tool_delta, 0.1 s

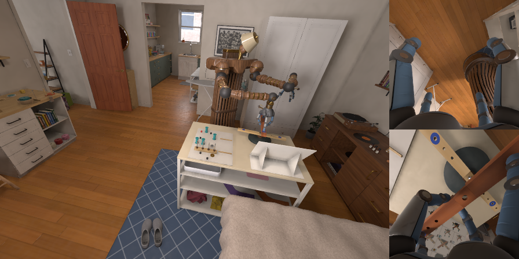R 722 763 1384, 0 100 0, 95 0 -32, 33, tips 0 -26 178, 140 0 162, 0 27 178, -141 0 162. L 1247 711 2052, 0 100 0, 6 0 -100, 195, tips 0 110 179, 110 0 179, 0 -110 179, -110 0 179. Base. Camera 1790, 3 53 85, 100 -6 0

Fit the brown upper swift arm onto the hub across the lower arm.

R522523512499500500485t500527484i493500505m500461473r508500506 L500500500
